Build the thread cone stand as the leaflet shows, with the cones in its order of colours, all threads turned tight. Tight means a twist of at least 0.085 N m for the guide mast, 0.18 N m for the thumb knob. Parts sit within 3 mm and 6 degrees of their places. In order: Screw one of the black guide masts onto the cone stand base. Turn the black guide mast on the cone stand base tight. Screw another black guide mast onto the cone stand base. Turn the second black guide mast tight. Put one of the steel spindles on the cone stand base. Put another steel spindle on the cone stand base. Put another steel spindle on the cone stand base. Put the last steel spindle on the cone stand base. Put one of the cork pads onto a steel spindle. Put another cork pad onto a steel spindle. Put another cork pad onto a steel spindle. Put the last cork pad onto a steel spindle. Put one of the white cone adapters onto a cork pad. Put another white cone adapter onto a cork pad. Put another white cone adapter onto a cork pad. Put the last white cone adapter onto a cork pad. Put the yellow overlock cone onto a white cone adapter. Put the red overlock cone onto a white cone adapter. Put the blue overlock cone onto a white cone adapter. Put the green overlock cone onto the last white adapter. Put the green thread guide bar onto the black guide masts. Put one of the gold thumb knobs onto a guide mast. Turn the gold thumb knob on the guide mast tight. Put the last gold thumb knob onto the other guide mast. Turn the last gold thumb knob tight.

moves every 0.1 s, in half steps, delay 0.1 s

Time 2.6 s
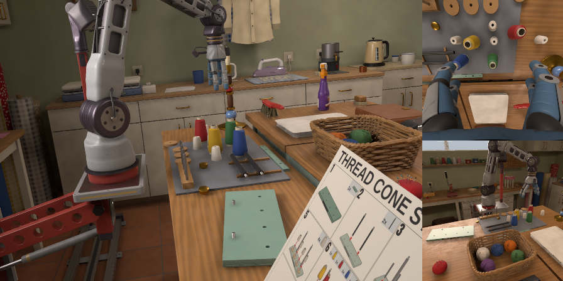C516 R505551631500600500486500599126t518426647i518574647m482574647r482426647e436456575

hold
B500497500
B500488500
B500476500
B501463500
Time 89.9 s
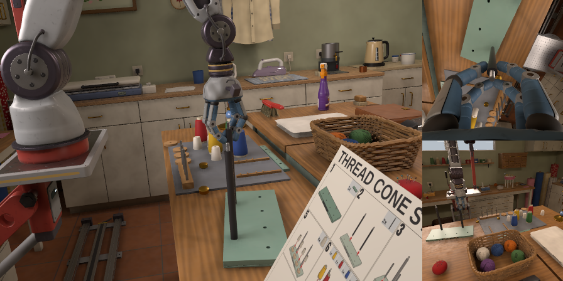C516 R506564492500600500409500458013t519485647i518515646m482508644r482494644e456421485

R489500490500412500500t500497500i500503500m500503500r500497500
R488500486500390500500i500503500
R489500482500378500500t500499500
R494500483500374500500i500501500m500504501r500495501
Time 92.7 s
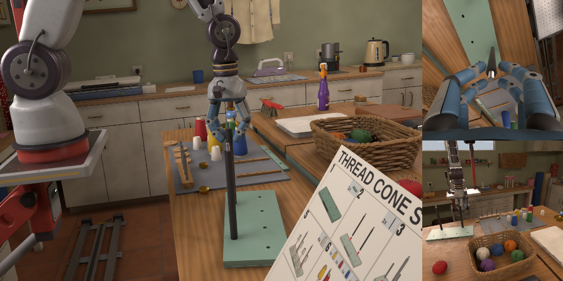C516 R509564492500600500402500518020t519482647i518518646m482517647r482482646e458422485

hold
hold
hold
R500500500500504500500t500503500i500497500m500496500r500503500
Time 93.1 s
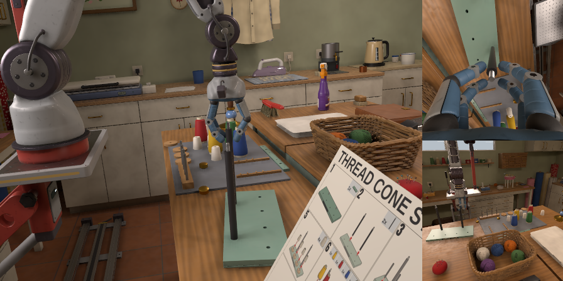C516 R509564492500600500401500515020t519482647i518518646m482517647r482482646e458422485

R500500500500508500500t500505500i500496500m500495500r500505500
R502500500500510500500t500505500i500496500m500495500
R502500500500512500500t499500500i500496500m500496500r500505500
R502500500500512500500t500499500i500496500m500497500
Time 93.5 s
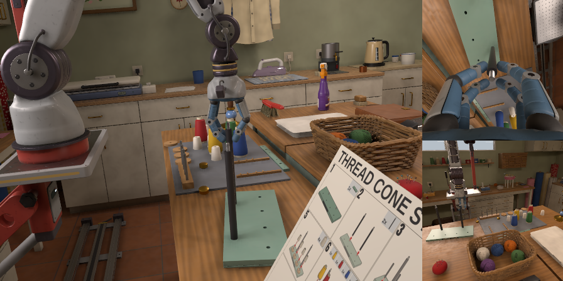C516 R509564492500600500402500522014t518485647i518514647m482512647r482488647e458422485

R502500500500514500500t500506498i500494498m500494498r500506498
R506500499500532500500t500516494i500484493m500483492r500516492
R509500496500556500500t500522489i500474486m500475485r500525486
R511500493500588500500t500520491i500475487m500480489r500520489
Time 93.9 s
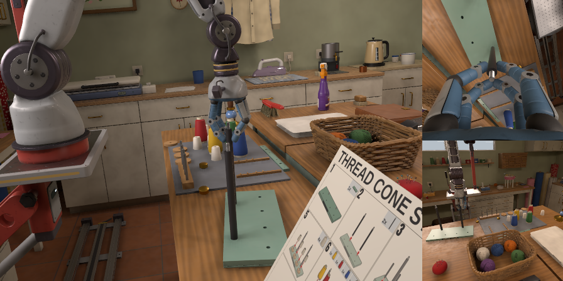C516 R510564492500600500409500542010t518487646i518513646m482505644r482494644e458423485

R512500489500610500500t500518492i500476488m500482491r500518491
R511500485500622500500i500477489m500483492r500516492
R508500484500626500500t500517493i500478490m500484492
R503500481502626500500t501516493i500480490m500486492r500514493
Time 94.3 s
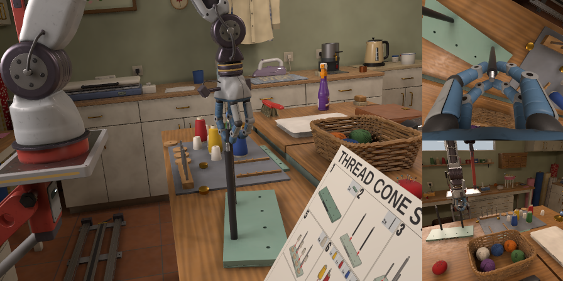C516 R513564488500600500478500597009t518487647i518512646m482505644r482494644e460423484

R499500480502626500500t501515493i500481491m500487493r500513493
R493500481500626500500t501514494i499483492m500488494r500511494
R490500484500626502500t500513495i499483493m500489495r500511495
R486500485502624501500i499484493m500490495r500510495
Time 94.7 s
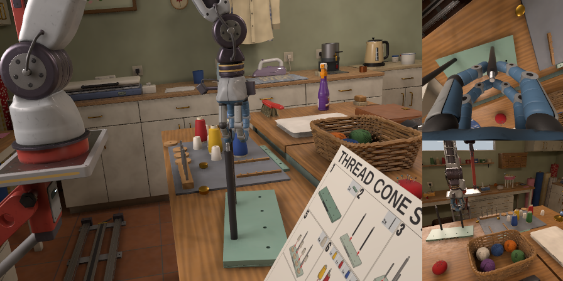C516 R512564485500600500551500586010t518487647i518513646m482505644r482494644e460423482

R483500488502624500500i499484493
R482500492500626500500t501512495i499485493m500491495r500509496
R481502497500626500500t501511495i499485494m500491496
R480502501500626500500t501510495i499486494m500492496r500508496
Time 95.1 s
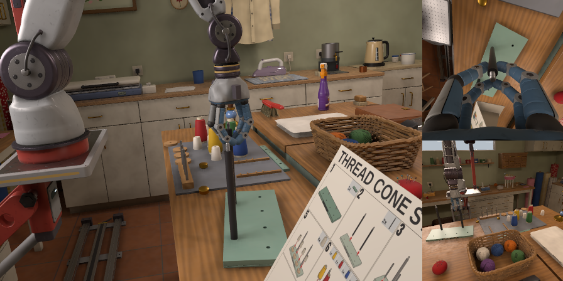C516 R509565483500600500599500517010t518487647i518513646m482505644r482494644e458422481

R479500505500626500500i499486495r500507497
R482500509502624500500i499486494r500508497
R483500513502624500500t500511495i499483492m500490495r500510495
R485500516500624500500t500512495i499482492m500489495r500511495
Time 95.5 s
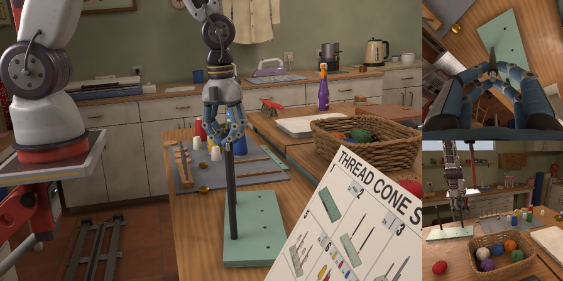C516 R505565484500600500577500436010t518488646i518514646m482505644r482494644e456421481

R490500519500626500500i499482492
R495500520500626500500i499481492r500512495
R497500521502626500500i499482492m500489494
R501500522500624500500i499482492r500511495
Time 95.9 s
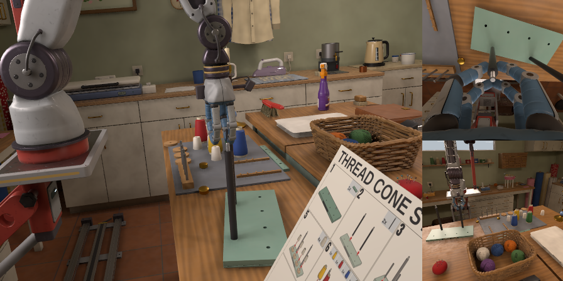C516 R504565487500600500500500400010t518488646i518514646m482505644r482494644e455421483

R505500519500624500500i499482492
R511500518500626500500i499483492m500489495r500510495
R512500516502622500500t501511495i498483492m500490495
R513500511500604500500i498483492
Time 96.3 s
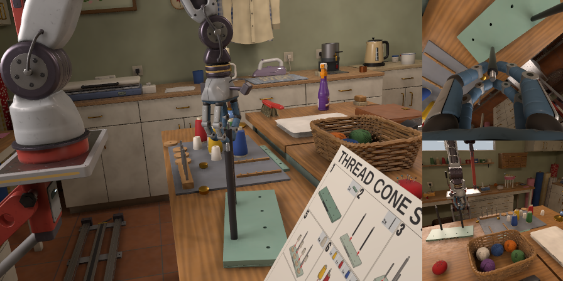C516 R505565491500600500424500435010t518488646i518514646m482505644r482494644e456421485

R510500506500578500500i498483493
R505500503500544500500i498483493
R502500501500518500500i498483492
R500500500t500512495i498483493m500489495
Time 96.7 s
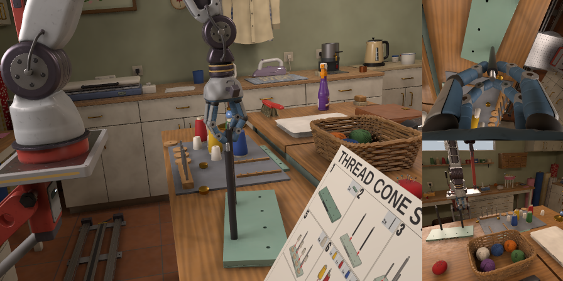C516 R507565492500600500406500466010t519487646i518513646m482505644r482494644e457422485

Ri498483493
Ri498482492
R500500500500498500500t500506498i499491497m500494498r500505498
R498500500500494500500t501500500i500499500m500499500r500501500
R498500500500490500500t500499500i500501500m500501500r500499500
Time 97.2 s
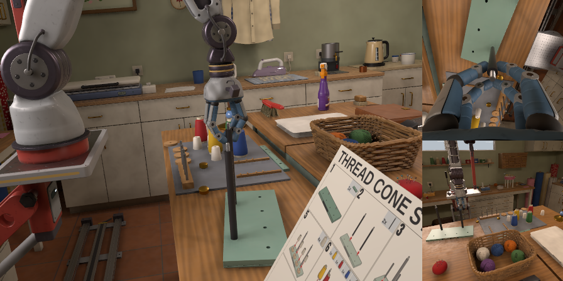C516 R507565492500600500407500464012t519486647i518514647m482506645r482493645e457422486

R498500499500490500500
R497500497500478500500t500500499i500501499m500501499r500499499
R495500495500456500500t500499500i500501500
R490500494500426500500t500496500i500504500m500503500r500496500
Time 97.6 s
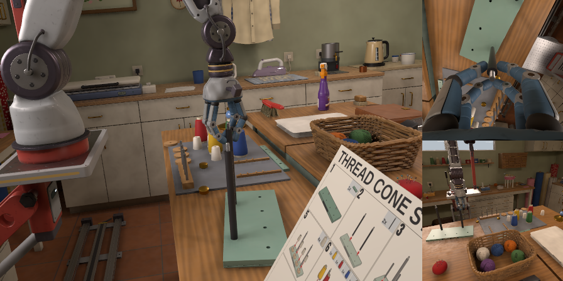C516 R506565491500600500414500449015t519485647i518515646m482508644r482492644e457421485

R489500488500400500500m500503500
R490500484500382500500t500498500m500504501r500496501
R491502482500376500500i500501500m500506501r500495501
R496500483500374500500i500499500m500506501r500495501
